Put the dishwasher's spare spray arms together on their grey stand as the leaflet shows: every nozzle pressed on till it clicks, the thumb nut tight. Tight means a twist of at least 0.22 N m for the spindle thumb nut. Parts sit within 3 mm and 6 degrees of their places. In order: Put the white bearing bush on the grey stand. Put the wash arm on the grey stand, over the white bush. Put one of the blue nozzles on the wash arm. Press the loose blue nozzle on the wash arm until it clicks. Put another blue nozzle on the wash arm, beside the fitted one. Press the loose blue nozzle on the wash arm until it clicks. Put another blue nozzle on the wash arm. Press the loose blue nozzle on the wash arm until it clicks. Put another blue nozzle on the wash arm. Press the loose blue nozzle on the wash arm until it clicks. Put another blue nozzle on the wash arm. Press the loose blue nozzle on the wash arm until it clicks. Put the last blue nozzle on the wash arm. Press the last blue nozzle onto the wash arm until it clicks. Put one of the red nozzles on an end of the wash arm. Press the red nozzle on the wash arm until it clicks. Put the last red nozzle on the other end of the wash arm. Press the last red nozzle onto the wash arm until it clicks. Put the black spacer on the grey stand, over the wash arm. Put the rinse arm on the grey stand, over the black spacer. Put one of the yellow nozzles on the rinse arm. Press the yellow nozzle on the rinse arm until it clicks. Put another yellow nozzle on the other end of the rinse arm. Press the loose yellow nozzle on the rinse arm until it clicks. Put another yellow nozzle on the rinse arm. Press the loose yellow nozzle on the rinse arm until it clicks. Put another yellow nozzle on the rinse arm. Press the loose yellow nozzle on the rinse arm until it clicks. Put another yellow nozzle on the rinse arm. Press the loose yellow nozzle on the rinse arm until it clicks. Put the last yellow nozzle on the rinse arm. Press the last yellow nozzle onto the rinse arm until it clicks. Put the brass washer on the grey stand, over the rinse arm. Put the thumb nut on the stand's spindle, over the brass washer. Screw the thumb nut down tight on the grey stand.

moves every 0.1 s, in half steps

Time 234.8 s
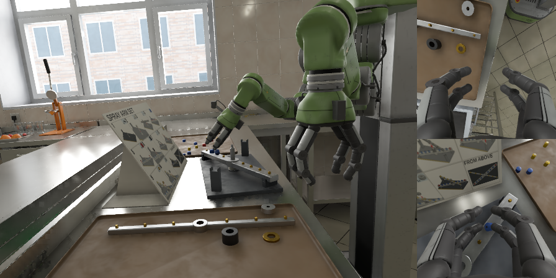C511 R506557505444580522536500593013t518486647i518515647m482515647r482485646e595534540 L555544371500600500599500516055t519536646i518465646m482464646r482535646e596509430

R502504502t500504498i500494498m500494498r500506498
R504510504t500514494i500480491m500480491r500520491
R504512506t500503499i500497499m500496499r500503499
R504514506t500503500i500496499m500495499r500504499
R502518506t500495502i500506503m500505503r500494503
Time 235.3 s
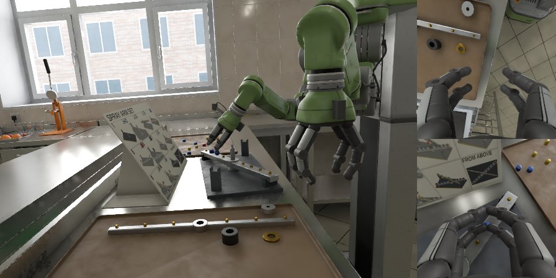C511 R507559505443579522536501593000t518492645i518507644m482508644r482492644e595535541 L556544371500600500599500516055t519536646i518465646m482464646r482535646e596509430

R503522508t500496502m500505503r500495503
R503528508m500506503r500495503
R502530506r500497502
R500524506r500500501
Rr500500501
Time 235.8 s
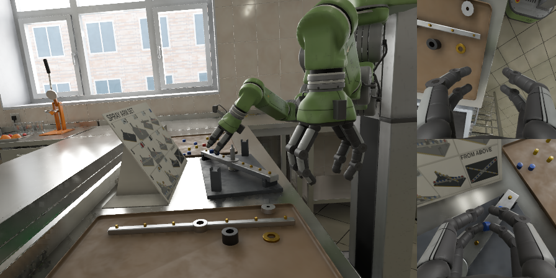C511 R507561505443579521536501593007t518488647i518511646m482512646r482486647e596537542 L556544371500600500599500516055t519536646i518465646m482464646r482535646e596509430

Rr500501501
Rm500501502
Rr500502501
R501520508502500498500m500502502
R501510508
R500498506
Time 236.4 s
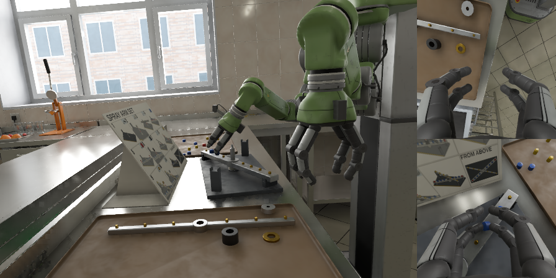C511 R507560505444580521536501593007t518488647i518511646m482512647r482486647e596537542 L556544371500600500599500516055t519536646i518465646m482464646r482535646e596509430

R500490506r500503500
R500484506
R502486504m500499500
R504492502m500498499r500501499
R504498502r500500499
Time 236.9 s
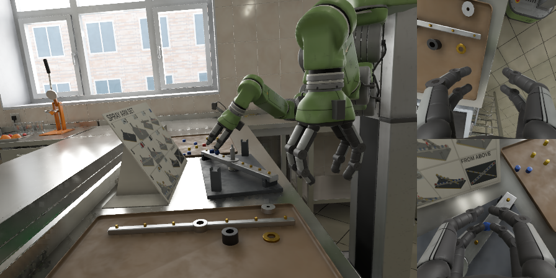C511 R507558506444580522536500593007t518488647i518511646m482513648r482489647e595535541 L556544371500600500599500516055t519536646i518465646m482464646r482535646e596509430

R502502502m500499499
R500508502r500499500
R500514502
R502518504
R504518504
